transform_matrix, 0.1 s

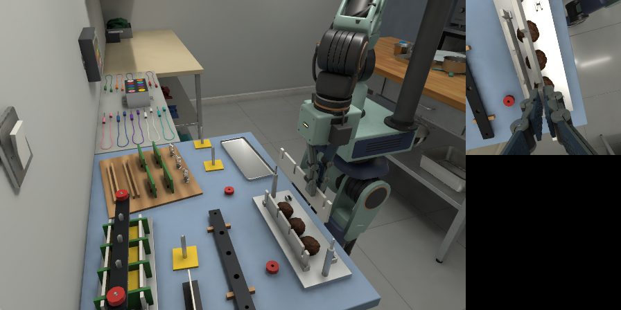R 287 303 174, 1 -1 -100, -100 -2 -1, 5. Base. Camera 615 760 586, -25 -81 -53, -96 30 1
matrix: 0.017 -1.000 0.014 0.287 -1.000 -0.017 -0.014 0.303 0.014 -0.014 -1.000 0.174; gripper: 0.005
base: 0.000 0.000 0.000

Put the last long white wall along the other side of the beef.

matrix: 0.010 -1.000 0.006 0.267 -1.000 -0.010 -0.014 0.318 0.014 -0.006 -1.000 0.134; gripper: 0.000
